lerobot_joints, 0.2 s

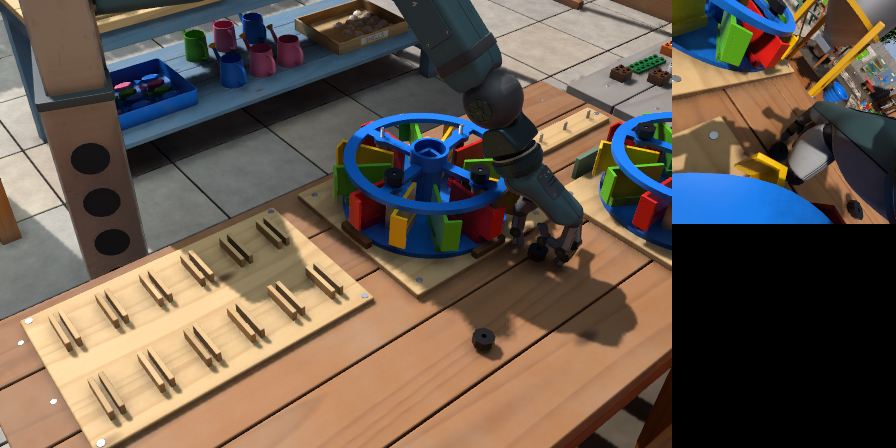R joints 55 77 59 11 0, 476 -574 9, -4 6 -100, 57 -82 -7, 29, tips 15 17 124, 15 77 125, 7 43 74. Torso joints 724. Base. Camera -53 -1188 680, 26 72 -64, 94 -34 0
{"j1.pos": 55.3, "j2.pos": 77.4, "j3.pos": 59.2, "j4.pos": 10.5, "j5.pos": -0.1, "grip.pos": 30, "thumb_x.pos": 15.1, "thumb_y.pos": 16.5, "thumb_z.pos": 124.1, "index_x.pos": 15.1, "index_y.pos": 77.1, "index_z.pos": 125.4, "middle_x.pos": 6.7, "middle_y.pos": 43.5, "middle_z.pos": 74.0, "t1.pos": 723.9, "forward.pos": 0.0, "left.pos": 0.0, "turn_left.pos": 0.0}

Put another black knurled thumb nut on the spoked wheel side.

{"j1.pos": 55.2, "j2.pos": 77.5, "j3.pos": 59.1, "j4.pos": 10.6, "j5.pos": -0.1, "grip.pos": 22, "thumb_x.pos": 15.1, "thumb_y.pos": 21.5, "thumb_z.pos": 124.1, "index_x.pos": 15.1, "index_y.pos": 72.1, "index_z.pos": 125.3, "middle_x.pos": 6.7, "middle_y.pos": 43.5, "middle_z.pos": 74.1, "t1.pos": 723.9, "forward.pos": 0.0, "left.pos": 0.0, "turn_left.pos": 0.0}
